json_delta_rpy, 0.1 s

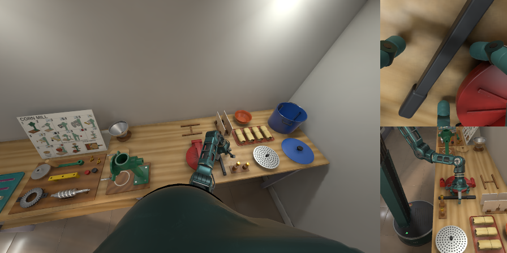R 443 -291 19, 0 0 -100, 9 100 0, 97, tips 0 -56 153, 36 21 153, -63 36 153. Base. Camera 104 -17 823, 60 -13 -79, -22 -98 0

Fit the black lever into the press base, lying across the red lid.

{"arm": {"position": {"x": -0.1, "y": 0.7, "z": 0.4}, "grip": 0.63, "thumb": {"thumb_x": 0.0, "thumb_y": 1.2, "thumb_z": 0.0}, "index": {"index_x": -1.2, "index_y": -0.7, "index_z": 0.0}}}
